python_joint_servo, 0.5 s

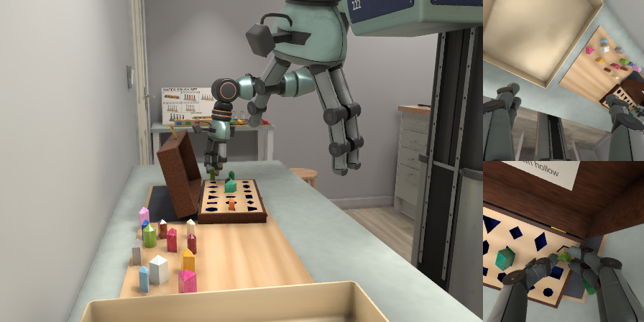R joints -14 39 102 38 -78 81, 389 -410 76, 15 3 -99, 29 -96 2, 13, tips 0 -16 145, 12 15 147, -12 14 147. L joints 0 47 130 68 -107 156, 363 281 279, 0 -26 -97, 50 -84 22, 126, tips 0 75 145, 12 -74 147, -12 -74 147. Torso joints 853. Base. Camera 507 722 348, -17 -96 -21, -98 17 0
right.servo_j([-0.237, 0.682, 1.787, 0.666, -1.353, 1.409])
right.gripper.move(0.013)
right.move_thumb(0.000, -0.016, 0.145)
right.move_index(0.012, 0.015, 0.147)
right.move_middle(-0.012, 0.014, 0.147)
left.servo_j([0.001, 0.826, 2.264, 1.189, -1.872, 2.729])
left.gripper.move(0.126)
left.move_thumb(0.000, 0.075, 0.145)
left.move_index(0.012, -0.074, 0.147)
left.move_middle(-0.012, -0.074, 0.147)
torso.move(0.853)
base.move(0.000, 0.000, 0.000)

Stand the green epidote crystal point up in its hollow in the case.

right.servo_j([-0.232, 0.640, 1.742, 0.629, -1.323, 1.350])
right.gripper.move(0.000)
right.move_thumb(0.000, -0.006, 0.141)
right.move_index(0.012, 0.005, 0.143)
right.move_middle(-0.012, 0.007, 0.144)
